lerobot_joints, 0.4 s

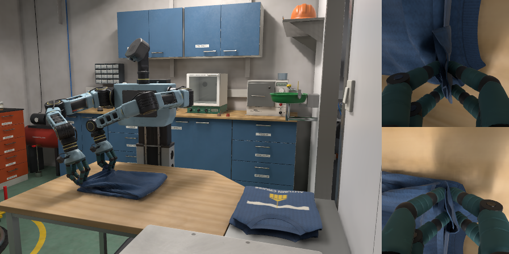R joints 76 37 -92 85 -88 64 -41, 524 -102 50, 2 33 -94, -7 -94 -33, 0, tips 18 -6 132, 19 10 131, -19 17 129, -19 0 129. L joints 90 -18 -112 83 -85 87 5, 313 -83 47, 2 33 -94, -6 -94 -33, 0, tips 19 7 129, 19 -9 130, -19 -3 131, -19 14 130. Torso joints 711. Base. Camera 1686 682 493, -96 -24 -16, -25 97 0
{"right_j1.pos": 76.2, "right_j2.pos": 37.1, "right_j3.pos": -91.8, "right_j4.pos": 84.7, "right_j5.pos": -87.6, "right_j6.pos": 64.0, "right_j7.pos": -41.2, "right_grip.pos": 0, "right_thumb_x.pos": 18.5, "right_thumb_y.pos": -5.8, "right_thumb_z.pos": 131.8, "right_index_x.pos": 18.6, "right_index_y.pos": 10.3, "right_index_z.pos": 131.3, "right_middle_x.pos": -18.6, "right_middle_y.pos": 16.8, "right_middle_z.pos": 129.5, "right_ring_x.pos": -18.6, "right_ring_y.pos": 0.1, "right_ring_z.pos": 129.1, "left_j1.pos": 90.4, "left_j2.pos": -17.6, "left_j3.pos": -112.4, "left_j4.pos": 82.7, "left_j5.pos": -84.8, "left_j6.pos": 86.8, "left_j7.pos": 5.3, "left_grip.pos": 0, "left_thumb_x.pos": 18.5, "left_thumb_y.pos": 7.1, "left_thumb_z.pos": 129.4, "left_index_x.pos": 18.6, "left_index_y.pos": -9.4, "left_index_z.pos": 129.7, "left_middle_x.pos": -18.6, "left_middle_y.pos": -2.5, "left_middle_z.pos": 130.7, "left_ring_x.pos": -18.6, "left_ring_y.pos": 14.0, "left_ring_z.pos": 129.7, "t1.pos": 711.2, "forward.pos": 0.0, "left.pos": 0.0, "turn_left.pos": 0.0}

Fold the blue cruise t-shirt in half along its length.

{"right_j1.pos": 75.0, "right_j2.pos": 38.0, "right_j3.pos": -91.7, "right_j4.pos": 85.2, "right_j5.pos": -87.7, "right_j6.pos": 62.4, "right_j7.pos": -42.0, "right_grip.pos": 0, "right_thumb_x.pos": 18.5, "right_thumb_y.pos": 13.5, "right_thumb_z.pos": 121.5, "right_index_x.pos": 18.6, "right_index_y.pos": -16.9, "right_index_z.pos": 116.5, "right_middle_x.pos": -18.6, "right_middle_y.pos": -4.2, "right_middle_z.pos": 120.2, "right_ring_x.pos": -18.6, "right_ring_y.pos": 19.2, "right_ring_z.pos": 116.0, "left_j1.pos": 89.3, "left_j2.pos": -19.3, "left_j3.pos": -113.3, "left_j4.pos": 80.5, "left_j5.pos": -85.0, "left_j6.pos": 86.9, "left_j7.pos": 5.1, "left_grip.pos": 0, "left_thumb_x.pos": 18.5, "left_thumb_y.pos": -6.5, "left_thumb_z.pos": 122.7, "left_index_x.pos": 18.6, "left_index_y.pos": 12.3, "left_index_z.pos": 117.7, "left_middle_x.pos": -18.6, "left_middle_y.pos": 20.7, "left_middle_z.pos": 115.6, "left_ring_x.pos": -18.6, "left_ring_y.pos": -8.6, "left_ring_z.pos": 118.6, "t1.pos": 711.2, "forward.pos": 0.0, "left.pos": -0.1, "turn_left.pos": 0.0}
